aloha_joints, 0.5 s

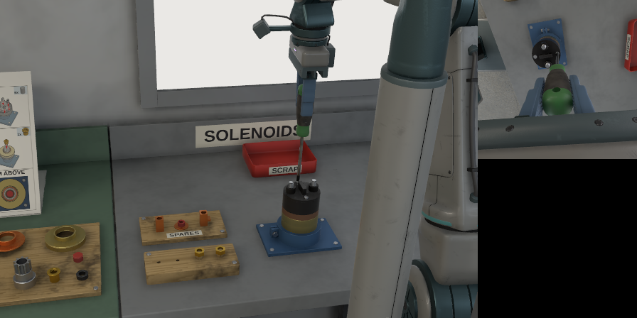R joints -1 14 17 92 -4 75 -75, 514 126 280, 0 0 -100, 100 7 0, 31. Torso joints 496. Base. Camera -546 325 730, 88 -7 -47, -6 -100 3
[-0.025, 0.240, 0.299, 1.604, -0.074, 1.309, -1.305, 0.29, 0.496, 0.000, 0.000, 0.000]

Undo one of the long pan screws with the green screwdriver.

[0.096, 0.246, 0.450, 1.615, -0.110, 1.300, -2.405, 0.20, 0.496, 0.000, 0.000, 0.001]
